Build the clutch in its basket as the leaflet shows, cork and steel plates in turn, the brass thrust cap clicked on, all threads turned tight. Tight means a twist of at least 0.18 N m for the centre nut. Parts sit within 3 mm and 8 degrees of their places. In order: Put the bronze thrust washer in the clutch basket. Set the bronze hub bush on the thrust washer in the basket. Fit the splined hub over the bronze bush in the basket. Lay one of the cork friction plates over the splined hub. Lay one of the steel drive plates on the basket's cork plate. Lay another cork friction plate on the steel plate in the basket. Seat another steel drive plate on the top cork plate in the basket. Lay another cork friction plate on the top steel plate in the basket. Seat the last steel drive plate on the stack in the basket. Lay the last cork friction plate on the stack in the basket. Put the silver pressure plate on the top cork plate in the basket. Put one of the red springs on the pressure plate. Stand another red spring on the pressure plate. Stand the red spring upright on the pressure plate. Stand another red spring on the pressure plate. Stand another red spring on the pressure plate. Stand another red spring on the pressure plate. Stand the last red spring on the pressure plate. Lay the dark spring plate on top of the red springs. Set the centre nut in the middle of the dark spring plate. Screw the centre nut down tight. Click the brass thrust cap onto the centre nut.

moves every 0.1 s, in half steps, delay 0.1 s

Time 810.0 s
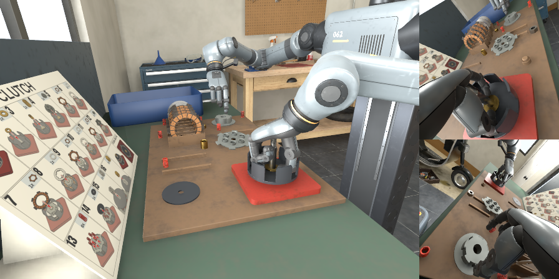C522 R510557475500600500505500400050t517501624i528591625m506544575r487540567e566523563 L531566366499600500575500434017t517477608i526432609m506455565r487458558e635525335

Lt500501500i500501500
Li500499500
Lt500502500i500498500
Lt500503500i500497500
Lt500504500i500497500
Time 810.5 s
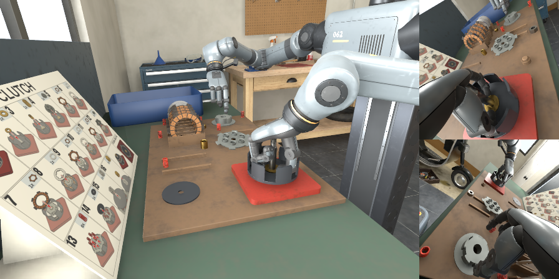C522 R510557475500600500505500400050t517501624i528591625m506544575r487540567e566523563 L531566366499600500575500434018t518478608i526432609m506455565r487458558e635525335

Lt499504500i500497500
Lt499503500
L500492500t499503500
L500474500
L500450500t500501500e496476492
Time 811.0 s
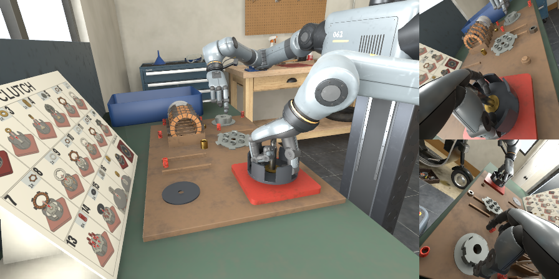C522 R510557475500600500505500400050t517501624i528591625m506544575r487540567e566523563 L531565366500600500575500434025t517483608i526427609m506455565r487458558e635525334

L500426500e493466490
L500414500t500498500m500500502r500500501
L500410500m500501505r500501504
L500422500t500498500m500501507r500502506
L500444500m500500506r500502506
